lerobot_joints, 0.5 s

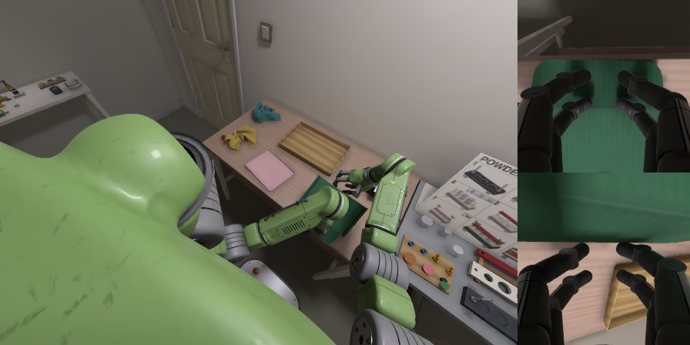R joints -14 28 21 55 161 115 61, 621 23 89, 8 35 -93, -16 93 34, 29, tips 18 -23 147, 18 22 147, -18 23 147, -18 -23 147. L joints -31 -25 50 90 124 136 65, 403 29 73, 17 -1 -99, 6 100 0, 28, tips 18 22 147, 18 -22 147, -18 -22 147, -18 24 147. Torso joints 726. Base. Camera 86 47 761, 42 37 -83, 66 -75 0
{"right_j1.pos": -14.2, "right_j2.pos": 28.2, "right_j3.pos": 21.0, "right_j4.pos": 55.4, "right_j5.pos": 160.5, "right_j6.pos": 115.5, "right_j7.pos": 60.5, "right_grip.pos": 23, "right_thumb_x.pos": 18.4, "right_thumb_y.pos": -23.2, "right_thumb_z.pos": 146.6, "right_index_x.pos": 18.4, "right_index_y.pos": 22.0, "right_index_z.pos": 146.7, "right_middle_x.pos": -18.4, "right_middle_y.pos": 23.0, "right_middle_z.pos": 146.7, "right_ring_x.pos": -18.4, "right_ring_y.pos": -22.6, "right_ring_z.pos": 146.6, "left_j1.pos": -30.9, "left_j2.pos": -25.0, "left_j3.pos": 50.1, "left_j4.pos": 90.3, "left_j5.pos": 124.5, "left_j6.pos": 135.6, "left_j7.pos": 65.2, "left_grip.pos": 22, "left_thumb_x.pos": 18.2, "left_thumb_y.pos": 22.1, "left_thumb_z.pos": 146.6, "left_index_x.pos": 18.4, "left_index_y.pos": -22.1, "left_index_z.pos": 146.6, "left_middle_x.pos": -18.4, "left_middle_y.pos": -21.9, "left_middle_z.pos": 146.9, "left_ring_x.pos": -18.4, "left_ring_y.pos": 23.9, "left_ring_z.pos": 147.3, "t1.pos": 726.3, "forward.pos": 0.0, "left.pos": 0.0, "turn_left.pos": 0.0}

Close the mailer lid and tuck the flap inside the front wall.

{"right_j1.pos": -14.2, "right_j2.pos": 28.1, "right_j3.pos": 21.2, "right_j4.pos": 55.5, "right_j5.pos": 160.3, "right_j6.pos": 116.0, "right_j7.pos": 60.1, "right_grip.pos": 24, "right_thumb_x.pos": 18.4, "right_thumb_y.pos": -23.5, "right_thumb_z.pos": 146.5, "right_index_x.pos": 18.4, "right_index_y.pos": 22.5, "right_index_z.pos": 146.4, "right_middle_x.pos": -18.4, "right_middle_y.pos": 23.1, "right_middle_z.pos": 146.7, "right_ring_x.pos": -18.4, "right_ring_y.pos": -22.1, "right_ring_z.pos": 146.3, "left_j1.pos": -27.8, "left_j2.pos": -16.7, "left_j3.pos": 49.6, "left_j4.pos": 83.6, "left_j5.pos": 124.7, "left_j6.pos": 135.1, "left_j7.pos": 62.4, "left_grip.pos": 22, "left_thumb_x.pos": 18.2, "left_thumb_y.pos": 22.4, "left_thumb_z.pos": 146.9, "left_index_x.pos": 18.4, "left_index_y.pos": -22.4, "left_index_z.pos": 146.6, "left_middle_x.pos": -18.4, "left_middle_y.pos": -22.3, "left_middle_z.pos": 147.1, "left_ring_x.pos": -18.4, "left_ring_y.pos": 22.9, "left_ring_z.pos": 147.0, "t1.pos": 726.2, "forward.pos": 0.0, "left.pos": -0.1, "turn_left.pos": 0.0}
